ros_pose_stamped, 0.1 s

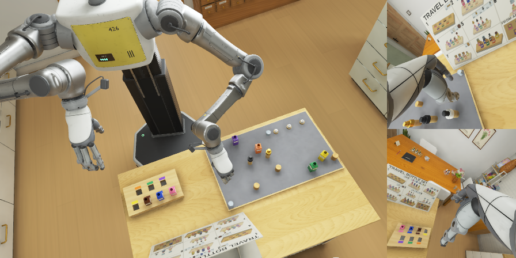R 562 11 548, 0 0 -100, 100 0 0, 104, tips 9 -10 133, 25 112 135, 7 113 135, -11 113 131. L 531 359 124, 0 -1 -100, -90 -43 0, 22, tips 14 -24 134, 16 -78 136, 7 -47 80, -11 -43 71. Base. Camera 951 365 1253, -51 -9 -86, 5 99 -13
right_pose: {position: {x: 0.5620, y: 0.0114, z: 0.5477}, orientation: {x: -0.707, y: -0.707, z: 0.001, w: 0.000}}
right_gripper: {position: 0.1037}
right_thumb: {thumb_x: 0.0088, thumb_y: -0.0100, thumb_z: 0.1331}
right_index: {index_x: 0.0249, index_y: 0.1122, index_z: 0.1349}
right_middle: {middle_x: 0.0065, middle_y: 0.1127, middle_z: 0.1353}
right_ring: {ring_x: -0.0114, ring_y: 0.1131, ring_z: 0.1313}
left_pose: {position: {x: 0.5307, y: 0.3592, z: 0.1236}, orientation: {x: 0.847, y: -0.532, z: 0.003, w: 0.004}}
left_gripper: {position: 0.0218}
left_thumb: {thumb_x: 0.0142, thumb_y: -0.0242, thumb_z: 0.1344}
left_index: {index_x: 0.0164, index_y: -0.0775, index_z: 0.1360}
left_middle: {middle_x: 0.0070, middle_y: -0.0468, middle_z: 0.0802}
left_ring: {ring_x: -0.0107, ring_y: -0.0433, ring_z: 0.0712}
base: {forward: 0.0000, left: 0.0000, turn_left: 0.000}

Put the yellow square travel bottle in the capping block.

right_pose: {position: {x: 0.5622, y: 0.0111, z: 0.5477}, orientation: {x: -0.707, y: -0.707, z: 0.002, w: 0.000}}
left_pose: {position: {x: 0.5203, y: 0.4187, z: 0.1244}, orientation: {x: 0.854, y: -0.521, z: 0.000, w: -0.001}}
left_gripper: {position: 0.0216}
left_thumb: {thumb_x: 0.0138, thumb_y: -0.0236, thumb_z: 0.1344}
left_index: {index_x: 0.0163, index_y: -0.0772, index_z: 0.1359}
left_middle: {middle_x: 0.0063, middle_y: -0.0475, middle_z: 0.0805}
left_ring: {ring_x: -0.0108, ring_y: -0.0437, ring_z: 0.0708}
base: {forward: 0.0003, left: -0.0001, turn_left: 0.000}
